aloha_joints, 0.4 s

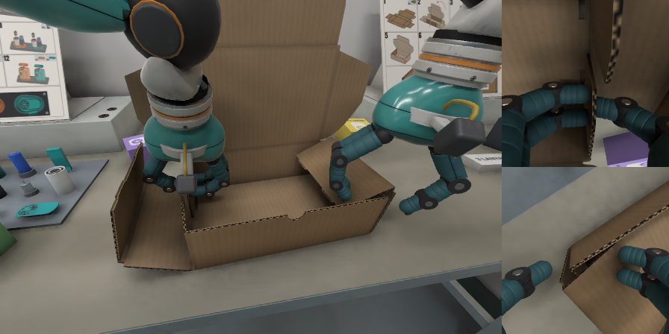R joints 111 58 -121 114 100 -42 -6, 406 -159 67, 1 14 -99, 29 95 13, 60, tips 0 -40 137, 12 38 138, -12 37 138. L joints 89 40 -92 106 63 -78 11, 460 93 39, 30 14 -94, -19 98 9, 0, tips 0 12 129, 12 -4 129, -12 -3 129. Torso joints 479. Base. Head 0 33. Camera 196 1 253, 84 0 -55, 0 -100 0
[1.561, 0.705, -1.608, 1.850, 1.100, -1.358, 0.189, 0.00, 0.000, 0.012, 0.129, 0.012, -0.004, 0.129, -0.012, -0.003, 0.129, 1.945, 1.014, -2.115, 1.985, 1.748, -0.732, -0.112, 0.47, 0.000, -0.040, 0.137, 0.012, 0.038, 0.138, -0.012, 0.037, 0.138, 0.479, 0.000, 0.000, 0.000, 0.000, 0.579]

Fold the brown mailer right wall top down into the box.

[1.558, 0.698, -1.615, 1.840, 1.098, -1.359, 0.186, 0.00, 0.000, -0.005, 0.118, 0.012, 0.010, 0.120, -0.012, 0.010, 0.119, 1.921, 0.986, -2.082, 1.895, 1.805, -0.775, -0.201, 0.42, 0.000, -0.039, 0.137, 0.012, 0.038, 0.138, -0.012, 0.026, 0.137, 0.478, 0.000, 0.000, 0.000, 0.000, 0.578]
